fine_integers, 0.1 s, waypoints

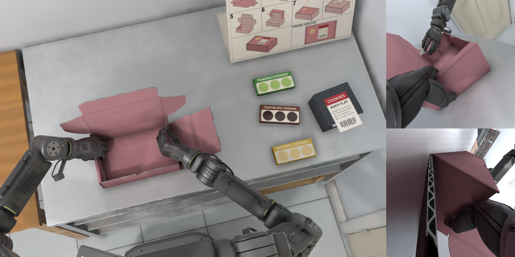R 487 -104 61, 96 -1 -29, 1 100 -1, 0, tips 14 37 103, 17 47 106, 5 46 107, -11 38 103, -24 41 91. L 467 123 24, 0 -5 -100, -1 100 -5, 4, tips 12 -33 102, 15 -49 104, 3 -50 103, -10 -52 101, -23 -51 92. Base. Camera 83 -89 1402, 28 -7 -96, -23 -97 0
48671,-10400,6122,-3,18683,-168,0,1368,3727,10278,1659,4685,10600,513,4626,10666,-1059,3803,10254,-2362,4102,9132,46727,12257,2356,120,-31402,803,382,1211,-3343,10239,1532,-4923,10413,333,-5046,10304,-1028,-5232,10098,-2343,-5093,9212,0,0,0

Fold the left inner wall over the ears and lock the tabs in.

48834,-10514,5517,-12,18058,-106,55,1613,5890,9090,1626,2840,9838,443,3611,10126,-1063,3821,10263,-2347,4091,9127,46830,12072,2235,131,-31422,899,0,1711,-6243,8639,1632,-3124,9613,348,-4564,10122,-1030,-5200,10092,-2328,-4832,9101,16,57,5
